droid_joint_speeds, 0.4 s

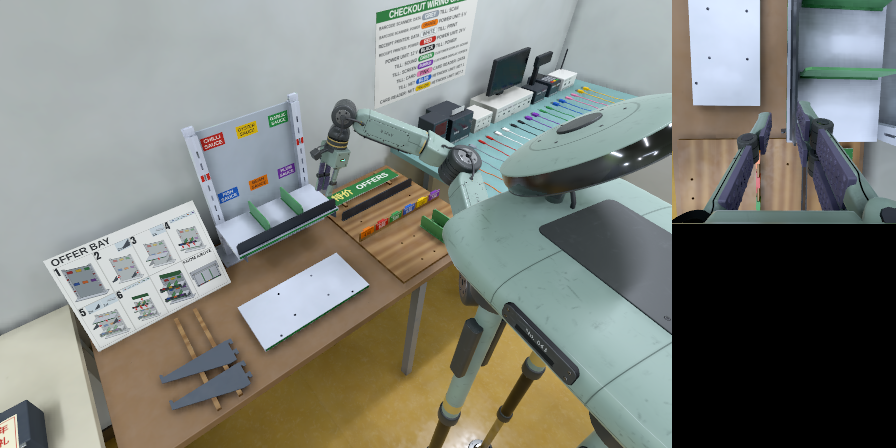R joints 30 104 -71 82 -68 96 -44, 756 186 270, 0 30 -95, 98 21 7, 27. Torso joints 616. Base. Camera -163 526 983, 69 -28 -66, -41 -91 -5

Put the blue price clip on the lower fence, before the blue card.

[0.49, -0.23, -0.05, 0.19, -0.08, 0.03, -0.32, 0.77, 0.000, 0.000, 0.000, 0.000]
